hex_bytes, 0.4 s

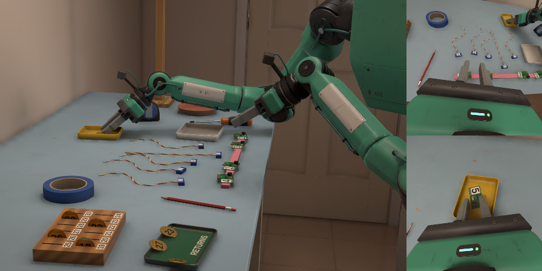R -276 496 1796, -73 65 -22, -30 -1 95, 24. L 93 366 1436, -78 57 25, 31 0 95, 24. Camera 1338, 1 27 96, 100 -3 0

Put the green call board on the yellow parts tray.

8277FF7BF800800800C3A800800800800800800C74
